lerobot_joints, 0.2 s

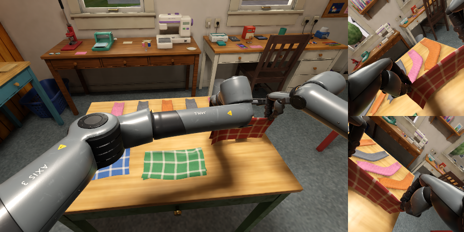R joints 14 79 -13 106 67 -59 22, 591 -433 258, 0 0 -100, 100 6 1, 0, tips 15 34 123, 23 47 124, 6 46 123, -14 43 56. L joints 84 2 -74 69 43 -81 84, 591 -227 260, 1 -1 -100, -100 5 -1, 0, tips 16 -37 124, 24 -50 125, 6 -49 124, -14 -42 56. Torso joints 591. Base. Head -5 41. Camera 134 -8 688, 75 -7 -66, -9 -100 0
{"right_j1.pos": 14.5, "right_j2.pos": 78.6, "right_j3.pos": -12.6, "right_j4.pos": 105.7, "right_j5.pos": 67.1, "right_j6.pos": -59.2, "right_j7.pos": 22.2, "right_grip.pos": 0, "right_thumb_x.pos": 15.5, "right_thumb_y.pos": 33.6, "right_thumb_z.pos": 123.1, "right_index_x.pos": 23.4, "right_index_y.pos": 46.8, "right_index_z.pos": 123.7, "right_middle_x.pos": 5.6, "right_middle_y.pos": 45.6, "right_middle_z.pos": 123.4, "right_ring_x.pos": -13.5, "right_ring_y.pos": 42.6, "right_ring_z.pos": 56.3, "left_j1.pos": 84.2, "left_j2.pos": 2.0, "left_j3.pos": -74.1, "left_j4.pos": 69.1, "left_j5.pos": 43.1, "left_j6.pos": -80.9, "left_j7.pos": 83.7, "left_grip.pos": 0, "left_thumb_x.pos": 16.0, "left_thumb_y.pos": -36.7, "left_thumb_z.pos": 124.2, "left_index_x.pos": 23.7, "left_index_y.pos": -49.9, "left_index_z.pos": 124.7, "left_middle_x.pos": 5.6, "left_middle_y.pos": -48.6, "left_middle_z.pos": 124.5, "left_ring_x.pos": -13.5, "left_ring_y.pos": -42.4, "left_ring_z.pos": 56.5, "t1.pos": 590.6, "forward.pos": 0.0, "left.pos": 0.0, "turn_left.pos": 0.0, "pan.pos": -5.1, "tilt.pos": 41.3}

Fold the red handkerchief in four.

{"right_j1.pos": 12.1, "right_j2.pos": 75.6, "right_j3.pos": -9.0, "right_j4.pos": 106.1, "right_j5.pos": 64.8, "right_j6.pos": -61.4, "right_j7.pos": 20.9, "right_grip.pos": 0, "right_thumb_x.pos": 19.2, "right_thumb_y.pos": 53.0, "right_thumb_z.pos": 116.9, "right_index_x.pos": 22.5, "right_index_y.pos": 37.4, "right_index_z.pos": 119.9, "right_middle_x.pos": 5.6, "right_middle_y.pos": 39.1, "right_middle_z.pos": 119.8, "right_ring_x.pos": -13.4, "right_ring_y.pos": 42.7, "right_ring_z.pos": 56.3, "left_j1.pos": 83.8, "left_j2.pos": 2.4, "left_j3.pos": -74.3, "left_j4.pos": 70.2, "left_j5.pos": 42.8, "left_j6.pos": -81.4, "left_j7.pos": 84.2, "left_grip.pos": 0, "left_thumb_x.pos": 19.2, "left_thumb_y.pos": -59.9, "left_thumb_z.pos": 115.1, "left_index_x.pos": 22.7, "left_index_y.pos": -38.1, "left_index_z.pos": 119.8, "left_middle_x.pos": 5.6, "left_middle_y.pos": -39.9, "left_middle_z.pos": 119.1, "left_ring_x.pos": -13.4, "left_ring_y.pos": -42.5, "left_ring_z.pos": 56.4, "t1.pos": 589.9, "forward.pos": 0.0, "left.pos": 0.0, "turn_left.pos": 0.0, "pan.pos": -5.1, "tilt.pos": 41.4}
